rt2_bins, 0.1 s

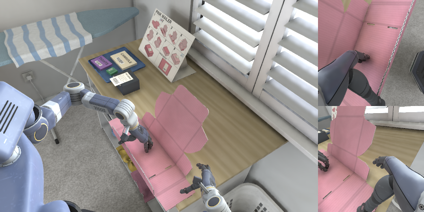R 551 -160 822, -27 65 -71, 92 40 1, 96, tips 15 -22 118, 21 114 120, 4 116 120, -12 116 116, -28 113 96. L 432 114 799, -32 23 -92, -76 52 40, 96, tips 15 20 119, 21 -112 122, 4 -113 121, -12 -114 118, -28 -111 97. Base. Camera 181 -528 1773, 36 59 -72, 85 -52 -1

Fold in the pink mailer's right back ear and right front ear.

0 121 135 122 129 126 129 0 128 127 127 128 130 127 128 128 128 128 128 128 128 128 128 128 128 128 128 128 128 0 128 128 128 128 128 128 128 128 128 128 128 128 128 128 128 128 128 128
